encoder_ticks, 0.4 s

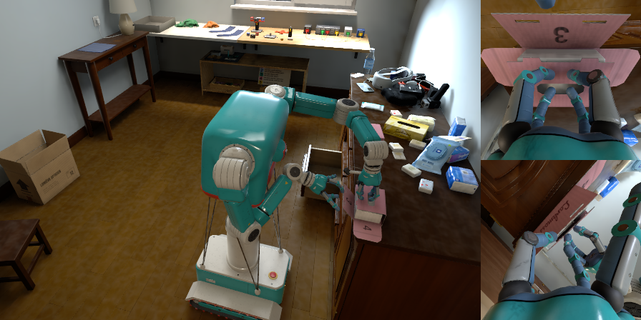R joints 9 -7 -56 119 -47 -77 42, 398 18 68, 91 13 -40, 41 0 91, 18, tips 0 -17 123, 98 0 106, 0 15 123, -94 0 110. L joints 87 25 -73 81 81 -87 27, 503 29 74, 7 0 -100, -70 72 -5, 30, tips 0 22 123, 21 0 123, 0 -21 123, -22 0 123. Torso joints 316. Base. Camera 299 -1032 924, -24 78 -58, 96 29 0
2149,1968,1413,3406,1509,1172,2529,18,0,-17,123,98,0,106,0,15,123,-94,0,110,3043,2336,1223,2965,2973,1056,2351,30,0,22,123,21,0,123,0,-21,123,-22,0,123,316,0,0,2048

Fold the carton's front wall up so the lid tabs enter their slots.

2149,1968,1413,3406,1509,1172,2529,19,0,-17,123,99,0,106,0,15,123,-94,0,110,3043,2332,1223,2953,2974,1057,2342,87,0,56,122,51,0,123,0,-51,123,-51,0,123,316,0,0,2048
